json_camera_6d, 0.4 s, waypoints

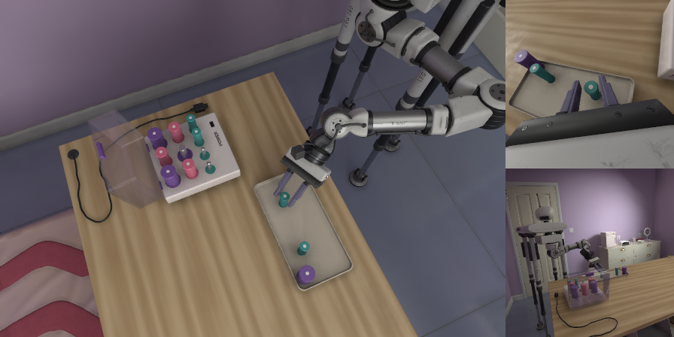R 81 72 943, -50 80 32, -76 -59 27, 33. Base. Camera 959, 0 -40 -92
{"arm": {"position": [0.081, 0.072, 0.943], "rotation": [-0.408, 0.108, -0.906, -0.761, -0.589, 0.273], "gripper": 0.033}, "base": [0.000, 0.000, 0.000]}

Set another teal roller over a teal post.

{"arm": {"position": [0.081, 0.075, 0.950], "rotation": [-0.408, 0.107, -0.906, -0.761, -0.589, 0.273], "gripper": 0.033}, "base": [0.000, 0.000, 0.000]}
